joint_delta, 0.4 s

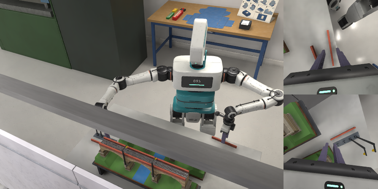R joints 81 72 -73 65 -96 97 48, 457 -585 146, 0 1 -100, -82 -57 0, 21. L joints 83 56 -99 129 77 -81 -41, 334 208 45, 0 0 -100, -90 44 0, 48. Torso joints 358. Base. Camera 1521 -84 1444, -75 -16 -64, -15 99 -8

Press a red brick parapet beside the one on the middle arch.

R457517503439502452720500 B500500500
